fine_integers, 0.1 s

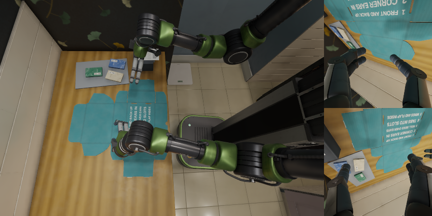R 587 -177 1043, 24 35 -91, -9 94 33, 126, tips 0 -75 146, 12 74 147, -12 74 147. L 639 108 996, 44 -47 -77, 23 89 -40, 55, tips 0 37 146, 12 -35 147, -12 -35 147. Base. Camera 487 226 1675, -5 -34 -94, -100 -5 7
58721,-17680,104315,-663,28377,5052,12610,0,-7488,14558,1152,7365,14673,-1152,7366,14673,63937,10768,99581,1657,25496,-6305,5451,0,3651,14558,1152,-3510,14687,-1151,-3510,14687,0,0,0

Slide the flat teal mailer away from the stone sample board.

58743,-17212,104382,-670,28393,4982,12610,0,-7483,14560,1151,7360,14675,-1151,7360,14675,63948,11198,99515,1646,25479,-6366,5501,0,3678,14561,1151,-3543,14698,-1152,-3543,14698,31,2086,799
